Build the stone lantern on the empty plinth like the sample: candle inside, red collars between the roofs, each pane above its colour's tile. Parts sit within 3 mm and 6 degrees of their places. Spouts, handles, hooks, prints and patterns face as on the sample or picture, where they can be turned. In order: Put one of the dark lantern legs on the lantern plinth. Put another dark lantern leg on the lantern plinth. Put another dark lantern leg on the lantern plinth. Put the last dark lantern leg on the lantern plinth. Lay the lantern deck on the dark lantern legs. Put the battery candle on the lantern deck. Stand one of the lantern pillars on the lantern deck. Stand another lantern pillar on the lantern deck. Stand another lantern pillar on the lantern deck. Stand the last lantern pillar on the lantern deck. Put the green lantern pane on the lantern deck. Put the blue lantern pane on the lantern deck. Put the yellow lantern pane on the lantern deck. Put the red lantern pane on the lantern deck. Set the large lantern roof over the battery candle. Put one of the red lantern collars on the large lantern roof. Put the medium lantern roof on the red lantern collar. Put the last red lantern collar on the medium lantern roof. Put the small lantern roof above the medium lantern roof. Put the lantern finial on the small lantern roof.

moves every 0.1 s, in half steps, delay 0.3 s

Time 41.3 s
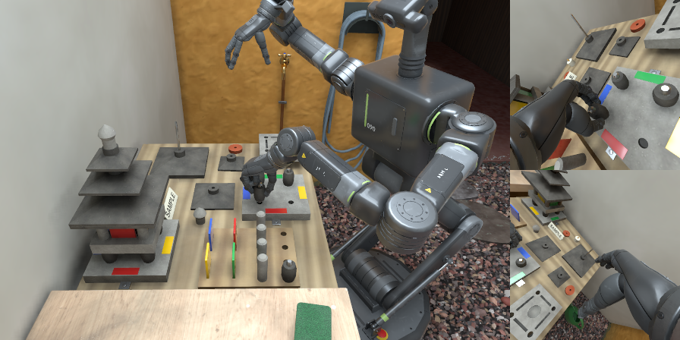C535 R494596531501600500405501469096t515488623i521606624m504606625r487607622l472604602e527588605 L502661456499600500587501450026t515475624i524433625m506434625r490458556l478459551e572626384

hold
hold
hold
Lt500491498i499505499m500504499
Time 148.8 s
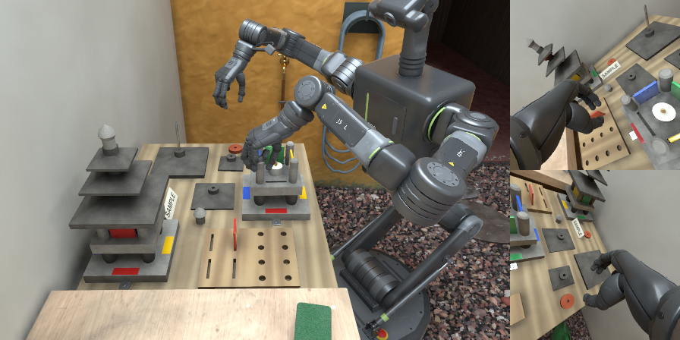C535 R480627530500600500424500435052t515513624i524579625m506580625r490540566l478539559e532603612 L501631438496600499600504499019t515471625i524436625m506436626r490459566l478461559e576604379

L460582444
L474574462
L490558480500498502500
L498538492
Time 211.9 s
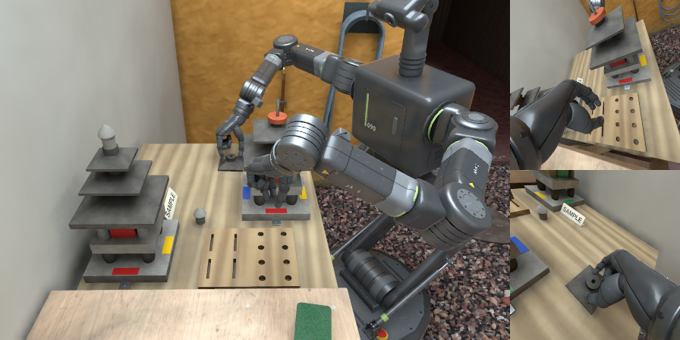C535 R479670515512594468406500466025t515518625i515572626m507544574r490540566l479539560e529610610 L509627405500600500546500411020t515471625i523436625m507436625r490460566l479461559e585612373

Rt500509498i501487497m500500497r500500497l500501498
Rt501514495i503481494l501500497
Rt501516496i503483495m500500497r500500497
Rt501518495i502483495m500500497r500500497l501500497
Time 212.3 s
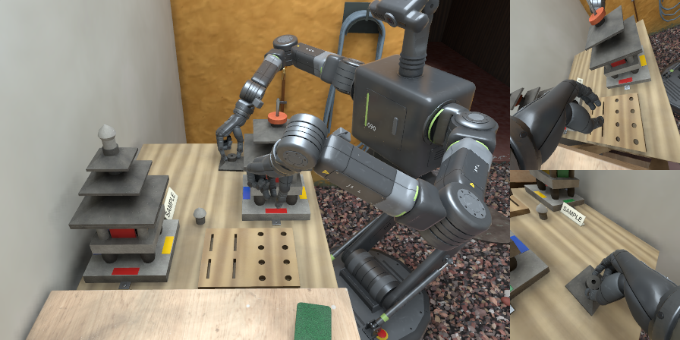C535 R479670515512594468406500466017t515524625i515568626m507544574r490540566l479539560e529610610 L509627405500600500546500411020t515471625i523436625m507436625r490460566l479461559e585612373

Rm500500497r500500497
Ri502483495m500500497l500500498
Rt501517496m500500497r500500497l500500498
hold
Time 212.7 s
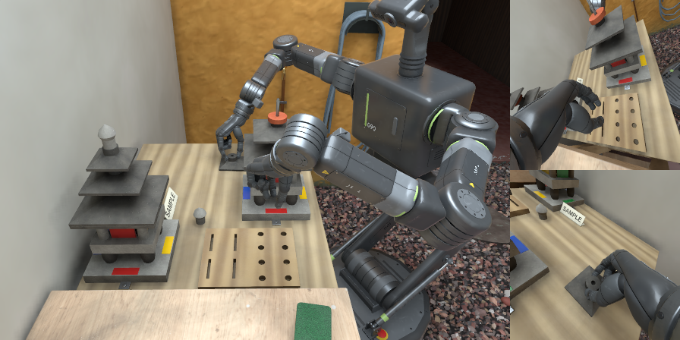C535 R479670515511594468406500466016t515524624i515565625m507544570r490540562l479539556e529610610 L509627405500600500546500411020t515471625i523436625m507436625r490460566l479461559e585612373

R502496500m500500497r500501497l500501498
R502488500
R504472498500500500500m500500497l500501498
R508452494r499501498
R514426488
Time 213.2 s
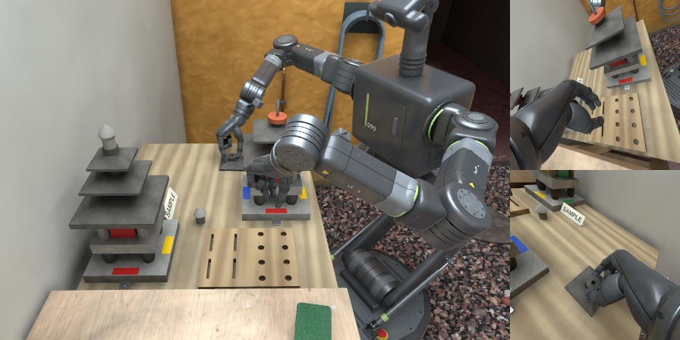C535 R479670515511594468406500466016t515524624i515565625m507544566r491540558l479540553e529610610 L509627405500600500546500411020t515471625i523436625m507436625r490460566l479461559e585612373

R518404484500498500500
R520390478m499501499r500502499l500501499
R522386476
R524384472500498500500e482464482
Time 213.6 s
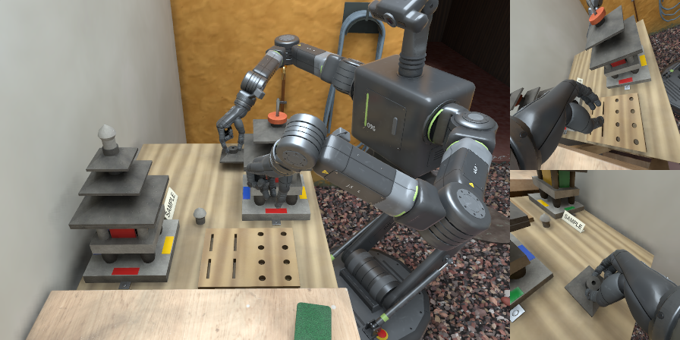C535 R480659514511594468406500466016t515524624i515565625m507544563r490541556l479540551e530609611 L509627405500600500546500411020t515471625i523436625m507436625r490460566l479461559e585612373

R526386472e480456478
R528386468500496500500e476448472
R530390466
R530390460
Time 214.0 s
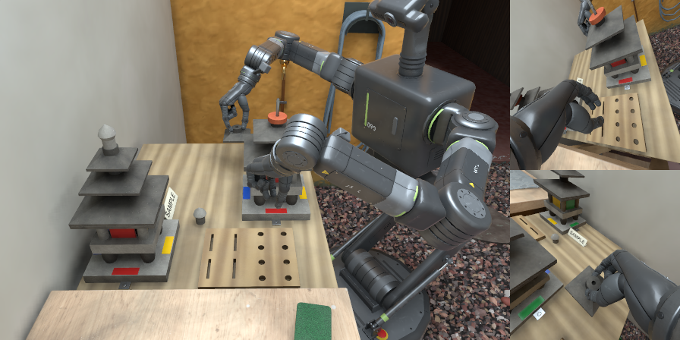C535 R484637509512594468406500465016t515524624i515565625m506545562r490543556l478541551e527605609 L509627405500600500546500411020t515471625i523436625m507436625r490460566l479461559e585612373

R534394458500498500500
R536394454
R540396450e484426450
R542402442500498500500e488422444
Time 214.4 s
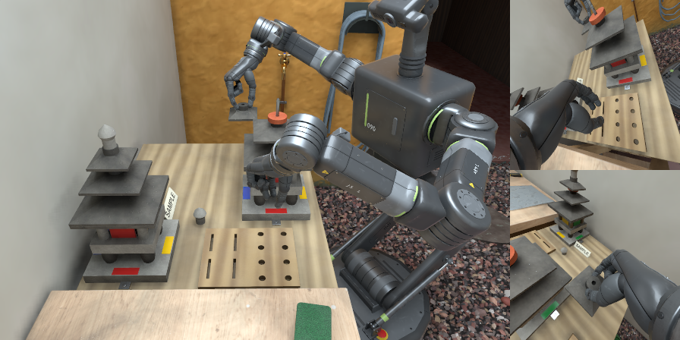C535 R490615502512594469407500463016t515524624i515565625m506545562r490543556l478541551e522594603 L509627405500600500546500411020t515471625i523436625m507436625r490460566l479461559e585612373

R546410436e492422438
R550422430500498500500e492428432
R554432422498498500500e496430428
R556456416e498436424
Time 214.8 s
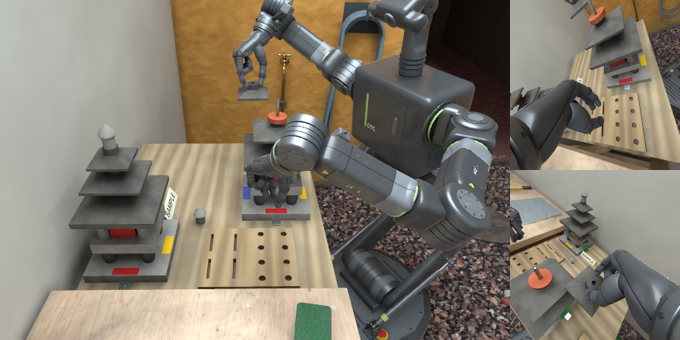C535 R497595492512594469407500462016t515524624i515565625m506545562r490543556l478541551e519580592 L509627405500600500546500411020t515471625i523436625m507436625r490460566l479461559e585612373

R556480416e498446426
R542504436500498500500e498466444
R528516458
R512518482
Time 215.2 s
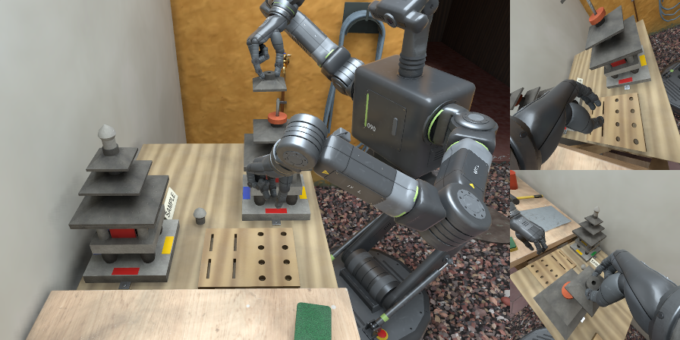C535 R508584476513594469408500461016t515524624i515565625m506545562r490543556l478541551e518565578 L509627405500600500546500411020t515471625i523436625m507436625r490460566l479461559e585612373

R506510496t503517496
R502504504
hold
hold
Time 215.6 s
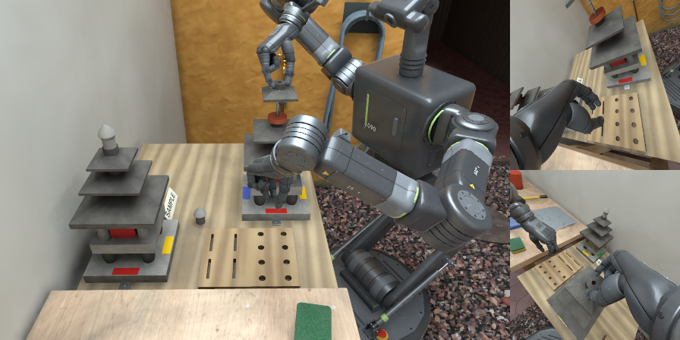C535 R513587468513594469408500460016t515524624i515565625m506545562r490543556l478541551e518560569 L509627405500600500546500411020t515471625i523436625m507436625r490460566l479461559e585612373

R502498500
hold
hold
hold
R502498504
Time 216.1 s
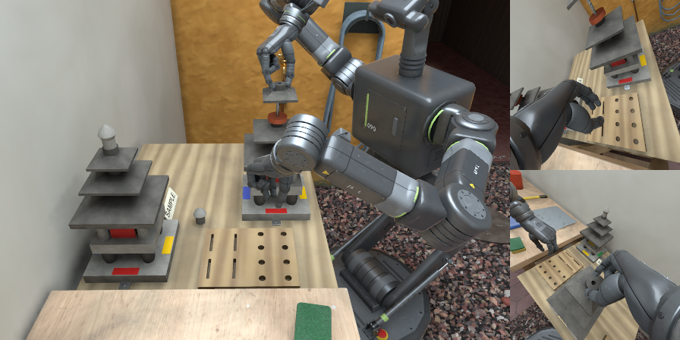C535 R513587468513594469408500460016t516524624i515564625m506545562r490543556l478541551e517561570 L509627405500600500546500411020t515471625i523436625m507436625r490460566l479461559e585612373

hold
hold
hold
R498506500
R496516498
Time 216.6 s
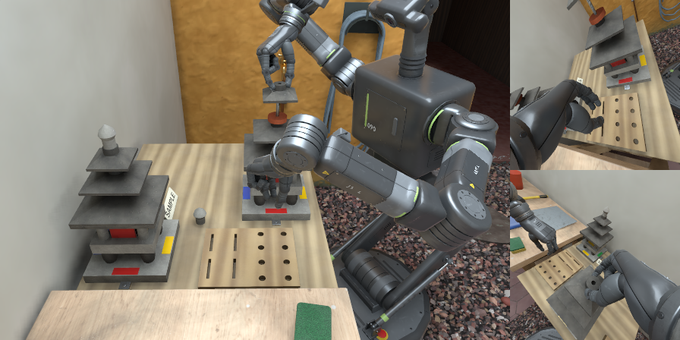C535 R513588468513594469408500460016t516524624i515564625m506545562r490543556l478541551e517561570 L509627405500600500546500411020t515471625i523436625m507436625r490460566l479461559e585612373

R498528500502500502500
R502534500t501518495
R502542502502498502500
R502548502502498502500
R502538502t501516496
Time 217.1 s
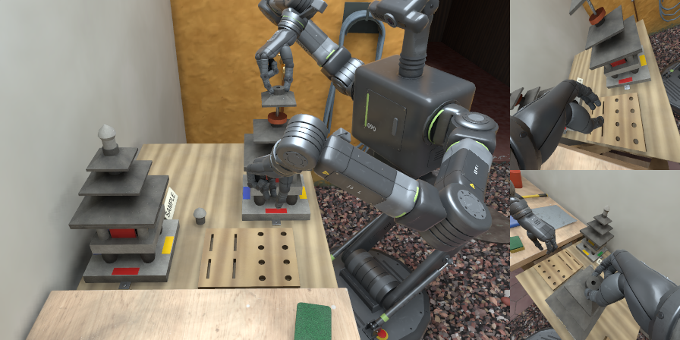C535 R512591468513594469408500460016t516524624i515564625m506545562r490543556l478541551e516562570 L509627405500600500546500411020t515471625i523436625m507436625r490460566l479461559e585612373

R502522500
hold
R502500502
hold
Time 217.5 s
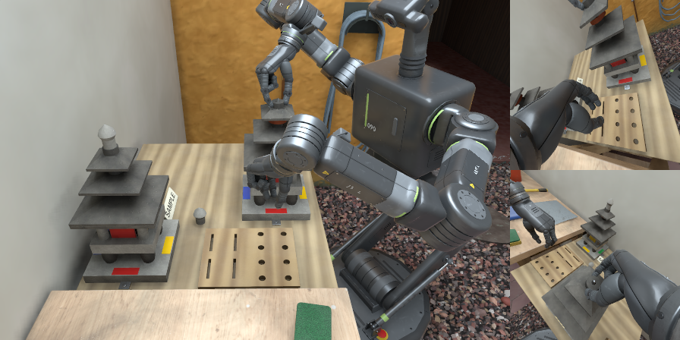C535 R512600468512595471409499459016t516524624i515565625m506545562r490543556l478541551e514565570 L509627405500600500546500411020t515471625i523436625m507436625r490460566l479461559e585612373

hold
Rt500508498i501492498
Rt499500500i500499500
R502498502t500499500i500501500
Rt500499500i500502500
R502492502t501499500i500502500e506492500
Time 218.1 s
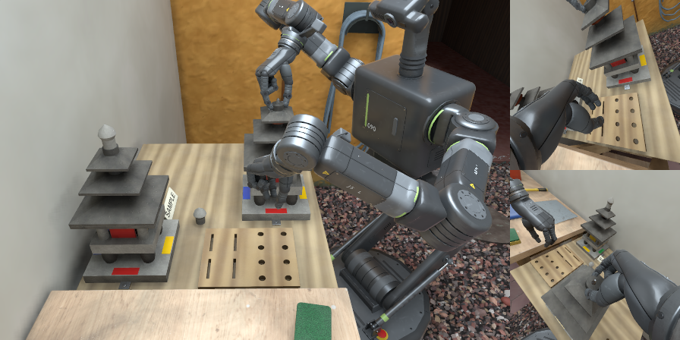C535 R512601468512595471409499459017t515524624i515565625m506545562r490543556l478541551e514565570 L509627405500600500546500411020t515471625i523436625m507436625r490460566l479461559e585612373

R502486500t500498500i500503500
R500478492t500492500i500510500m500499504r500498504l500499503
R494472480500498500500t500488500i500515500m500499506
R478470456498496500500t500488500i500514500r500498507l501498506
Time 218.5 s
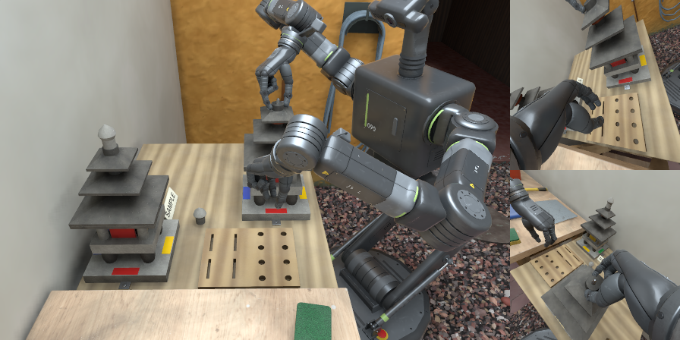C535 R512600468512595471409499460020t515521624i515567626m506545562r490543556l478541551e514565570 L509627405500600500546500411020t515471625i523436625m507436625r490460566l479461559e585612373

R460478434496494498500t500494500m500500506l501499503
R442498422494492496500m500500506r500500503
R432518422492492496500r500500502l500500502e472520442
R424544434492492498500r500500502
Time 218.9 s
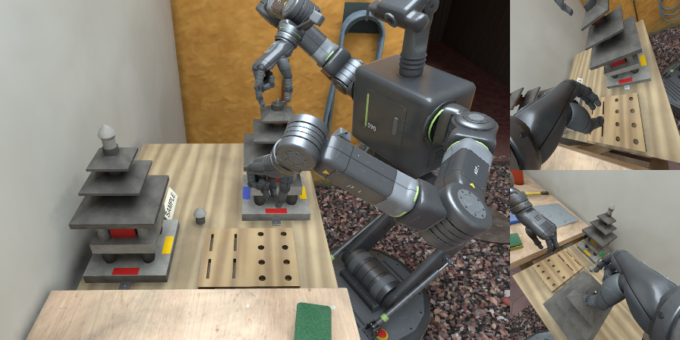C535 R509595462513595470409499458038t515510625i515582626m506544568r490541561l478540555e514563566 L509627405500600500546500411020t515471625i523436625m507436625r490460566l479461559e585612373

R422560448492492498500m500500501
R424574464492492498500r500500502l500500502
R426584474492492498500e466560484
R430592484492492496500e470560492
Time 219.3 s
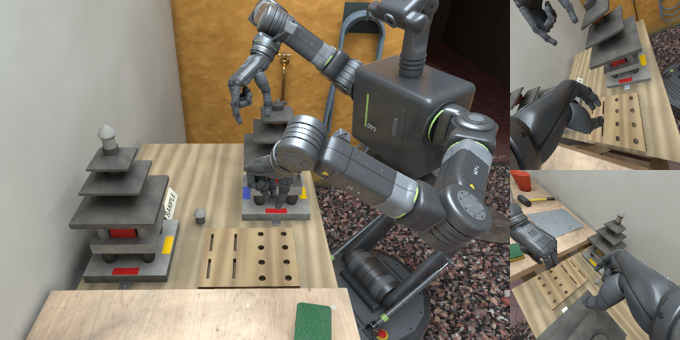C535 R495601447517593468412500453040t515509625i515584626m506544573r490541564l478539557e509566554 L509627405500600500546500411020t515471625i523436625m507436625r490460566l479461559e585612373

R434592492492492496500
R436598500494492496500
R440598504494492498500
R444600506494492498500e482568502
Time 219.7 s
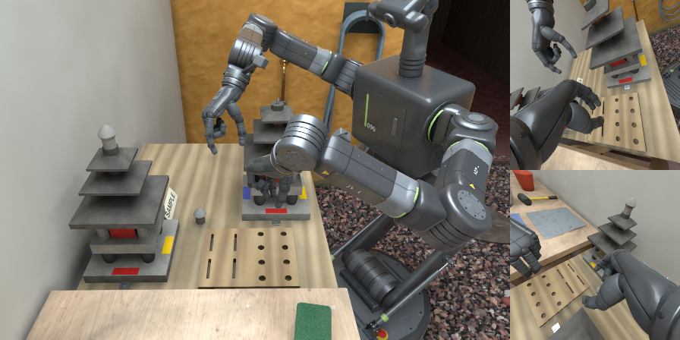C535 R480618441522591465415500447040t515509625i515584626m506544574r490541566l478539559e502578550 L509627405500600500546500411020t515471625i523436625m507436625r490460566l479461559e585612373

R448600508494492496500e486566502
R454600512494494496500e488566500 L502498502
R460598514494494496500
R472578510496494498500
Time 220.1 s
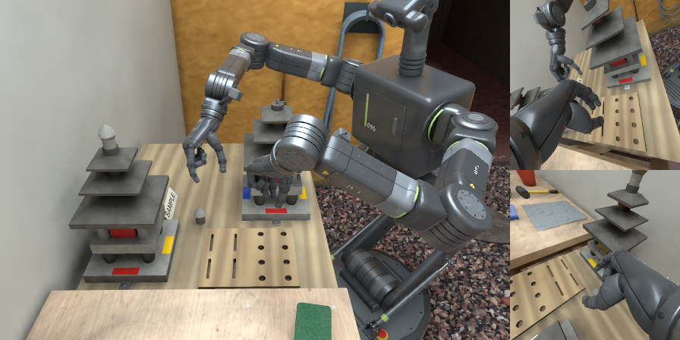C535 R468638441526589463419500442040t515509625i515584626m506544574r490541566l478539559e497592550 L509627405500600500546500411020t515471625i523436625m507436625r490460566l479461559e585612373

R482560508
R494534504498498500500
R500518502
hold
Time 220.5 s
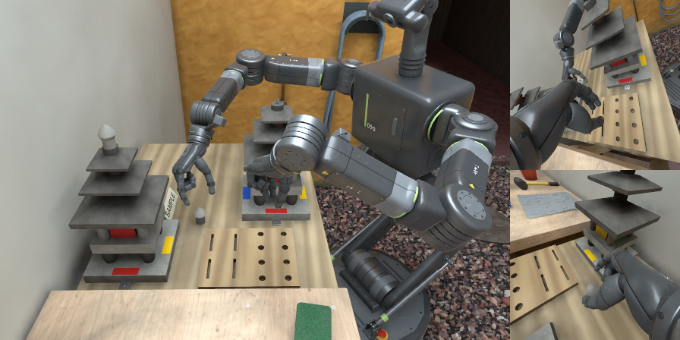C535 R461656443531587461421500438040t515509625i515584626m506544574r490541566l478539559e495605550 L508627405500600500546500411020t515471625i523436625m507436625r490460566l479461559e585612373

hold
hold
R504514502t500505500i500495500
R504530502t500510500i500490500
R504552502t500511500i500489500
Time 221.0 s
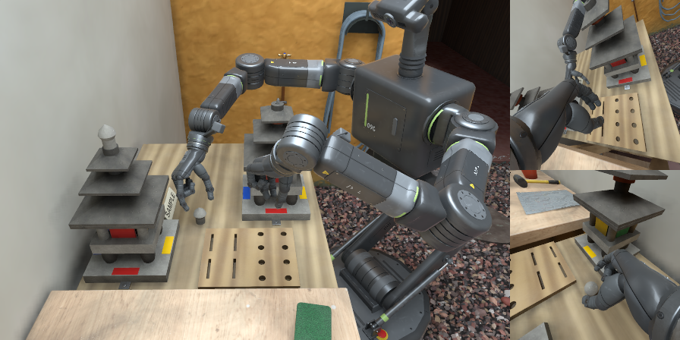C535 R460660443531587461422500438040t515509625i515584626m506544574r490541566l478539559e495609550 L509627405500600500546500411020t515471625i523436625m507436625r490460566l479461559e585612373

R502556500t500510500i500488500e500524490
R504552500t500510500i501487500
R502532500t499510500i500491500
R502516502t500510500i500493500
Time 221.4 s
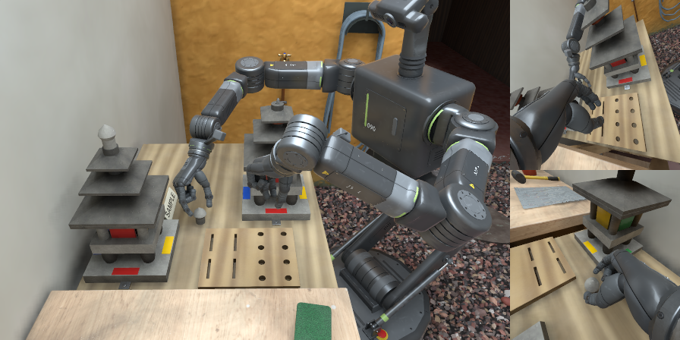C535 R461668444531587461422500438026t515519625i515574626m506544574r490541566l478539559e495612550 L509627405500600500546500411020t515471625i523436625m507436625r490460566l479461559e585612373

Rt500503499i500494499
Rt501506498i502489497m500500498r500500498l501500499
Rt501511496i503484494m500500497r500500497l501500497
Rt501513496i502485495m500500497
